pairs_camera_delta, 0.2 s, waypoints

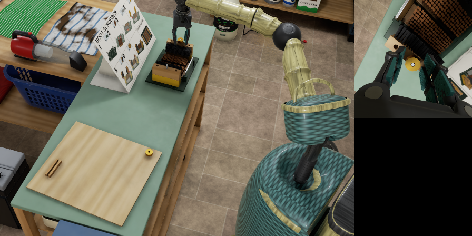R 17 -380 2072, -6 66 75, -100 2 -9, 40. Camera 1417, 5 -66 -75

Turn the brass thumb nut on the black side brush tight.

position x=+0 y=+0 z=+1 rotation rx=+0.8 ry=-14.2 rz=-16.5
